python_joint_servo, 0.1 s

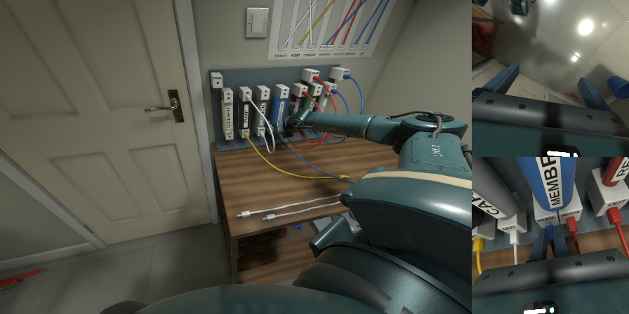R joints 90 81 -104 84 -119 34 42, 553 -593 82, 70 -26 -66, -35 -94 -1, 13. L joints 152 89 -126 125 -74 110 -142, 300 379 210, 0 -1 -100, 1 100 -1, 110. Torso joints 319. Base. Head -34 38. Camera 100 -48 460, 66 -44 -61, -56 -83 0
right.servo_j([1.579, 1.421, -1.817, 1.467, -2.081, 0.600, 0.740])
right.gripper.move(0.013)
left.servo_j([2.647, 1.554, -2.194, 2.182, -1.283, 1.924, -2.474])
left.gripper.move(0.110)
torso.move(0.319)
base.move(0.000, 0.000, 0.000)
head.move(-0.591, 0.662)

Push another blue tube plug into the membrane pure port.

right.servo_j([1.663, 1.390, -1.932, 1.424, -2.057, 0.556, 0.747])
right.gripper.move(0.000)
left.servo_j([2.603, 1.546, -2.155, 2.178, -1.282, 1.919, -2.472])
